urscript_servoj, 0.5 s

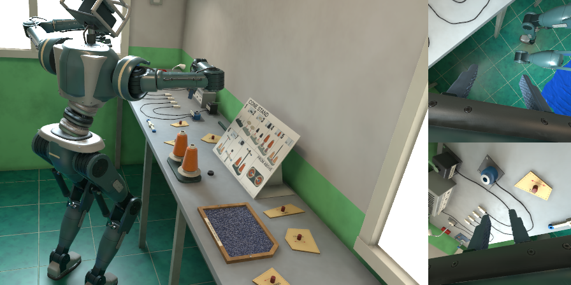R joints 105 61 -106 107 -85 55 -61, 513 -219 169, 36 35 -87, -87 -21 -44, 32. L joints 113 70 -96 119 -62 85 -40, 367 232 243, -2 -34 -94, -100 0 2, 72. Torso joints 360. Base. Camera -1265 -1261 861, 82 40 -42, 49 -86 13
servoj([1.8300, 1.0604, -1.8496, 1.8746, -1.4813, 0.9637, -1.0696]) # right
rq_move(181) # right
servoj([1.9725, 1.2274, -1.6763, 2.0744, -1.0820, 1.4890, -0.6993]) # left
rq_move(88) # left
set_torso([0.360])
set_base([0.000, 0.000, 0.0000])

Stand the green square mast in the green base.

servoj([1.7522, 1.1251, -1.8221, 1.6798, -1.3443, 0.9390, -1.0129]) # right
